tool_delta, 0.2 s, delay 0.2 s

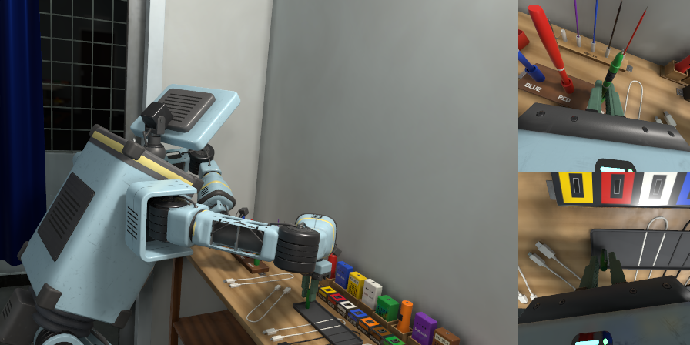R 208 631 1262, 0 100 0, 65 0 -76, 19. L 51 600 1524, 65 56 51, 61 1 -79, 9. Base. Camera 678, 2 21 98, 100 -9 0

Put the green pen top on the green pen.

R500500497500500500481 L499499502500500500491 B500500500
